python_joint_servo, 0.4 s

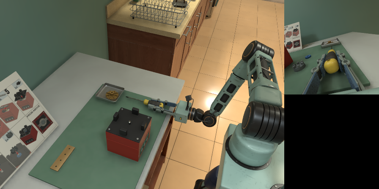R joints 87 82 19 120 104 72 -25, 443 -253 27, 100 1 -6, 1 -100 0, 31. Torso joints 429. Base. Camera 223 575 855, 24 -70 -67, -93 -36 5
arm.servo_j([1.510, 1.431, 0.338, 2.087, 1.820, 1.248, -0.428])
arm.gripper.move(0.031)
torso.move(0.429)
base.move(0.000, 0.000, 0.000)

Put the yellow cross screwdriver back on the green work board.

arm.servo_j([1.506, 1.448, 0.334, 2.070, 1.816, 1.251, -0.428])
arm.gripper.move(0.000)
